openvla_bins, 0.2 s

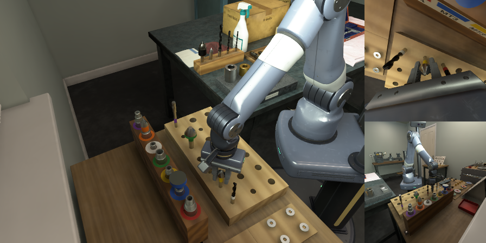R 115 166 747, 6 74 67, -92 -22 33, 24. Base. Camera 1506, -6 -74 -67

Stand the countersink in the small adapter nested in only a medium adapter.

126 109 110 128 128 128 31 128 128 128
